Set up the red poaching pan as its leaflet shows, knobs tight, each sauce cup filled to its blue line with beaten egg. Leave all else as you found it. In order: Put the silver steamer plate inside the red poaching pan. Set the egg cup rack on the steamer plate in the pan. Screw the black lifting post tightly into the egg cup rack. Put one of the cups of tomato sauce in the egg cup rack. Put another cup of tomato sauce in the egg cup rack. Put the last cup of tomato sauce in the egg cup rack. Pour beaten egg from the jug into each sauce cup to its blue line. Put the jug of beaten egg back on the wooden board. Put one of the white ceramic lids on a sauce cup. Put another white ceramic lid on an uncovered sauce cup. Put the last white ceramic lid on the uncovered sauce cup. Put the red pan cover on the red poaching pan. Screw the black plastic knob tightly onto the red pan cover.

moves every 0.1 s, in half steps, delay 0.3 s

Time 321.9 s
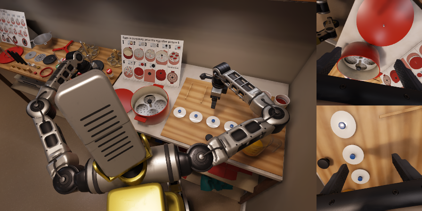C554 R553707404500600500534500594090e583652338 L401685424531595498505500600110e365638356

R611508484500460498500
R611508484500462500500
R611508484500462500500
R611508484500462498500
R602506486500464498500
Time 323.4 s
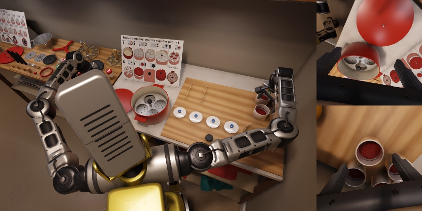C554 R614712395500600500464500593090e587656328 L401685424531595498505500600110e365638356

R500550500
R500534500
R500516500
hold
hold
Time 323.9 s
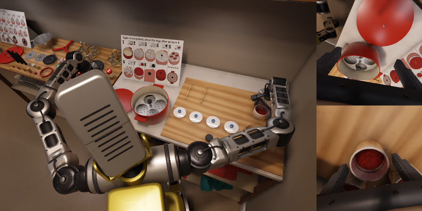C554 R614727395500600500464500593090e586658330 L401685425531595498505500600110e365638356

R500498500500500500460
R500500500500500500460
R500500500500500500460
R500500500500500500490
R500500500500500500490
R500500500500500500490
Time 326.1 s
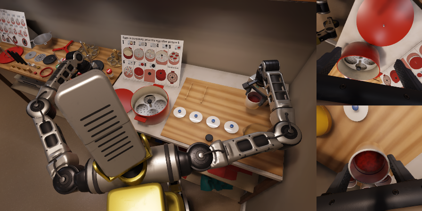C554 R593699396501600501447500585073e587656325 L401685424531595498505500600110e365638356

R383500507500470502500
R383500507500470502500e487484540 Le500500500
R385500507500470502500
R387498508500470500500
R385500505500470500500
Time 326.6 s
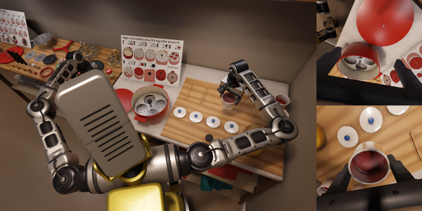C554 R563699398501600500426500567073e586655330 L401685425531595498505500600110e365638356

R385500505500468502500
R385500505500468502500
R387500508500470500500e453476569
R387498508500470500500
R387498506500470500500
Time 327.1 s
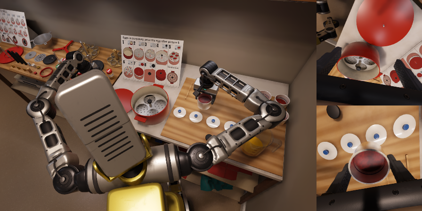C554 R535699399501600500411500546073e579650345 L401685425531595498505500600110e365638356

R385500505500470502500
R387500508500470502500
R387498508502470500500
R387498506502470500500
R387498506500470500500e406488548
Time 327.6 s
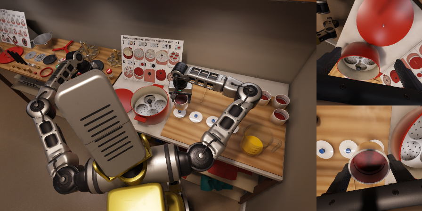C554 R502699401500600500401500517073e563646364 L401685425531595498505500600110e365638356

R389498506500470502500
R405498507502476502500
R430500503502482500500
R463500501500490500500
hold
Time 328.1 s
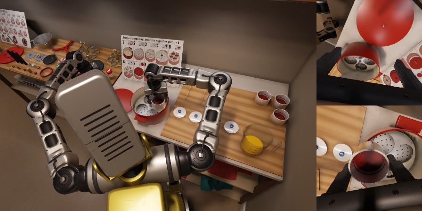C554 R472699403500600500401500489073e539644378 L401685425531595498505500600110e365638356

hold
hold
R500524500
R502550502
R502574502
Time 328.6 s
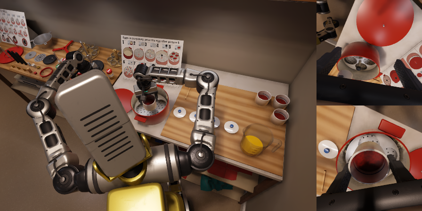C554 R462699403500600500402500480073e531644381 L401685425531595498505500600110e365638356

R502582500
R500580498
R500568500
R500548500
R500532500
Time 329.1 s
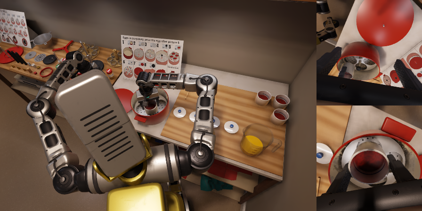C554 R462713403500600500402500480073e531651382 L401685425531595498505500600110e365638356

R500526500
R500524500500500500517
R500514500
hold
hold
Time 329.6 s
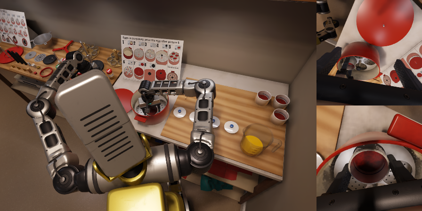C554 R462726403500600500402500480073e530658382 L401685425531595498505500600110e365638356

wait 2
R500468500e504476499 Le500500500
R504434499
R521412498502504500500
R542412495502512500500
R572432493502522500500
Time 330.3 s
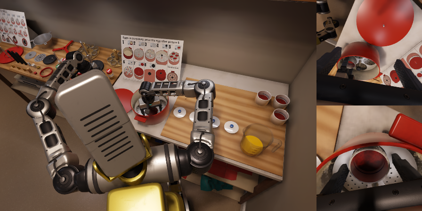C554 R462727403500600500402500480090e530657382 L401685425531595498505500600110e365638356

R596462489502528500500
R610486488502530500500
R614496488502532500500
R614500488502532498500
R614502488502532498500e581500434
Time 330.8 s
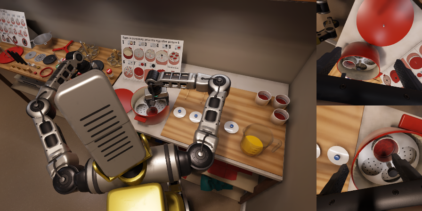C554 R477707402500600502400500494090e545648376 L401685424531595498505500600110e365638356

R614504488502532498500
R614504488502532498500
R614504488502532498500
R614504490502532498500
R614504488502532498500
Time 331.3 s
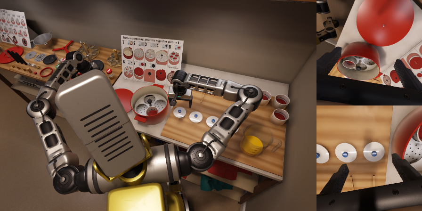C554 R507706399501600505403499523090e569649359 L401685424531595498505500600110e365638356

R616504489503532496500
R614504488503532496500
R614506488503534496500
R614506488503534496500
R616504489503532496500
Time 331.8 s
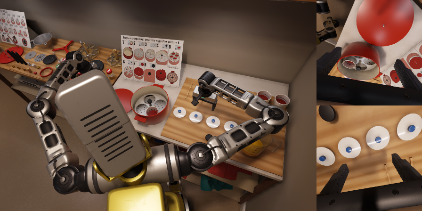C554 R538707396503600507414499551090e583654338 L401685424531595498505500600110e365638356

R614504488502532498500
R614504488503532496500
R614506488501532496500
R614506486501532496500
R616504487503532496500
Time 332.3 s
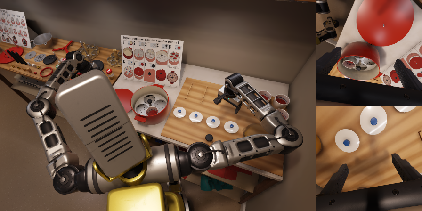C554 R568709393508599508433499574090e588657321 L401685424531595498505500600110e365638356

R614504486503532496500
R614504488501532496500e500506500 Le500498500
R614504488501532496500
R614504490501532494500
R610506488501532494500
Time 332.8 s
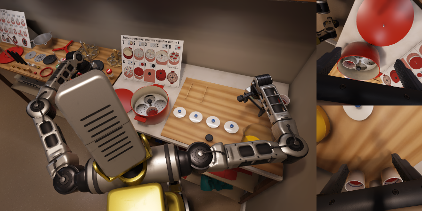C554 R599710389512599506458500591090e589658314 L401685424531595498505500600110e365638356

R593502491501526496500
R570502495501520496500
R537500499
R512500500
hold
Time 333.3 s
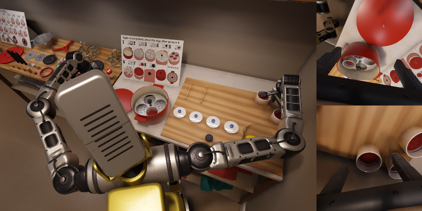C554 R625711386516599503483500599090e588657319 L401685425531595498505500600110e365638356

hold
R504528503
R510556502
R514568503
R512564502
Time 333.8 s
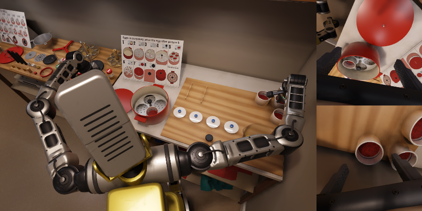C554 R633711386517598502489500599090e588657322 L401685424531595498505500600110e365638356

R508550501
R506532499
R502514500
R500506500
hold
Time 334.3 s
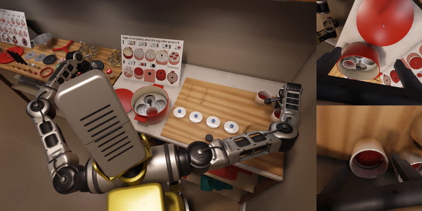C554 R635727386518598501489500599090e587658326 L401685425531595498505500600110e365638356

R502500500500502500460
R500498500500502500460
R500498500500500500460
R500500500500500500490
R500500500500500500490
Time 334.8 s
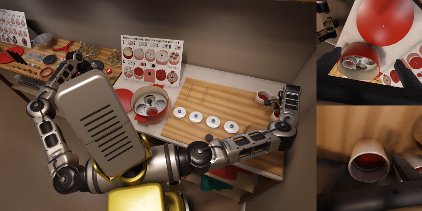C554 R636729386518598502490500599088e587658327 L401685424531595498505500600110e365638356

R500500500500500500490
hold
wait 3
R500466500
R498432502
R487404502
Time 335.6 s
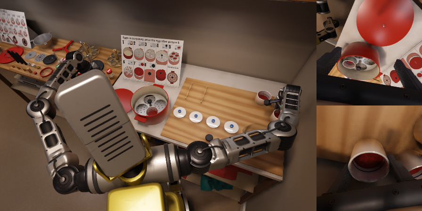C554 R636729386517598502490500599073e587658327 L401685424531595498505500600110e365638356

R473396505
R450404507500498500500
R424422513
R404450515
R391474517
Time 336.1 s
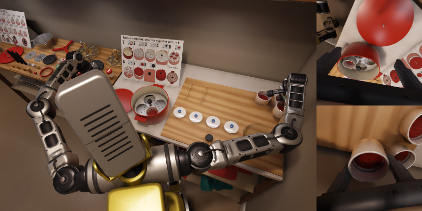C554 R632708387518598502490500599073e588657323 L401685425531595498505500600110e365638356

R385492517500498502500
R383498519
R381500519500498502500
R381502519
R381502517500498502500
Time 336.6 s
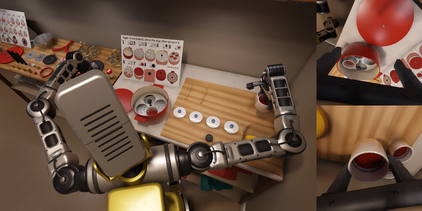C554 R605699391518598503488500599073e588657319 L401685424531595498505500600110e365638356

R383502517
R383502517e489486547 Le500500498
R383500519498498502500
R381496519500498500500
R381502517500498500500
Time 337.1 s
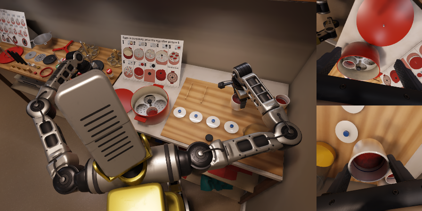C554 R575699395517598503487499599073e587656325 L401685424531595498505500600110e365638356

R385502517
R385500517500498502500
R385498517
R385498517500498500500e447478576
R387500518500498500500e440478574
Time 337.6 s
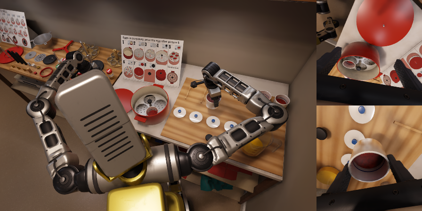C554 R544699400518598503486500599073e581651341 L401685425531595498505500600110e366638356

R387498518e432482573
R385500517500498500500e426490570
R385498517e419486564
R385500517
R387500518502498502500
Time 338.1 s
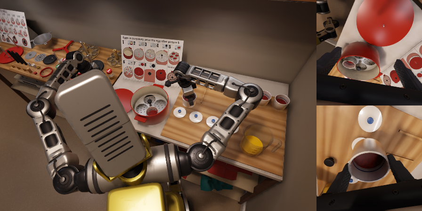C554 R517699404518598503485500599073e566646362 L401685425531595498505500600110e365638356

R385500517502496502500
R385498517
R385498517500498500500
R387498518
R387500518
